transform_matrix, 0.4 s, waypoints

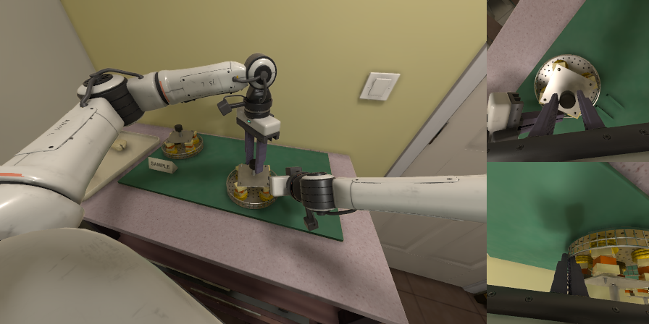R 546 148 29, 61 46 -65, -60 80 0, 3. L 492 220 105, 0 0 -100, 44 90 0, 40. Base. Head 32 39. Camera 143 45 431, 66 41 -63, 52 -85 0
right matrix: -0.519 -0.597 0.612 0.546 -0.386 0.803 0.455 0.148 -0.763 0.001 -0.647 0.029; gripper: 0.003
left matrix: -0.896 0.443 0.001 0.492 0.443 0.896 0.002 0.220 0.000 0.002 -1.000 0.105; gripper: 0.040
base: 0.000 0.000 0.000
head: 0.550 0.682

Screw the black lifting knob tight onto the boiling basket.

right matrix: -0.517 -0.604 0.606 0.546 -0.389 0.797 0.462 0.148 -0.762 0.003 -0.647 0.030; gripper: 0.000
left matrix: -0.918 -0.396 -0.001 0.492 -0.396 0.918 0.003 0.220 -0.001 0.003 -1.000 0.105
head: 0.542 0.682
